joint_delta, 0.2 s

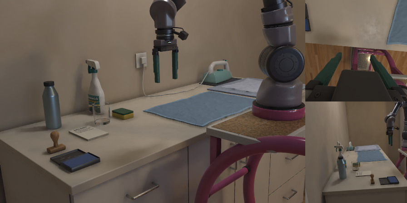R joints -43 6 0 126 -15 56 28, 514 179 246, 0 0 -100, 0 -100 0, 80. Camera -316 1016 456, 71 -66 -25, -68 -73 -4

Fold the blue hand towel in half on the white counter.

R500499500500500500500500
